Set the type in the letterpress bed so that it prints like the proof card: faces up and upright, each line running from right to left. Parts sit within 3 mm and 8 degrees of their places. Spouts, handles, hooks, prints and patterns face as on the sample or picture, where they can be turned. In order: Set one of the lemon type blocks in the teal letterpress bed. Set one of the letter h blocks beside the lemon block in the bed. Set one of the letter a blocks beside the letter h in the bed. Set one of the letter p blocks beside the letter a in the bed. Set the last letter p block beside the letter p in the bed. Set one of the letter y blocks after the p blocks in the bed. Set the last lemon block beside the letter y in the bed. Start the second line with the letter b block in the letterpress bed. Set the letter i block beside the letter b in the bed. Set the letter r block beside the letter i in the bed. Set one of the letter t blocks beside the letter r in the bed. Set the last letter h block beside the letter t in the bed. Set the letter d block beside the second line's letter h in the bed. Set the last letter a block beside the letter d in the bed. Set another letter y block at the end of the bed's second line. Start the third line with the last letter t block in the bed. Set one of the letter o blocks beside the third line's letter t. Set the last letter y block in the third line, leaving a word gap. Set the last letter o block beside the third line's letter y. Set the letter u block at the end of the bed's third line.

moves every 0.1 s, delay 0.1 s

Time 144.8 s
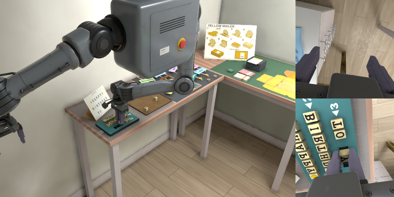C531 R461727568500600500570500429018e543657554 L353694476500600500570500571094e392597421

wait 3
R499502500
R499505500
R500506500
R500507500
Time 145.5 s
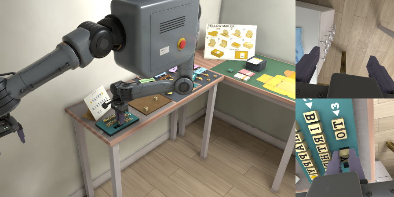C531 R460729568500600500570500429018e542657552 L353693476500600500570500571094e392597421

R500508500
R500508500
R501505499
hold
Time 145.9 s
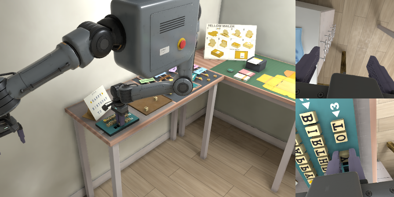C531 R460732568500600500570500429018e542657550 L353693476500600500570500571094e392597421

hold
R500500500500500500511
hold
hold
hold
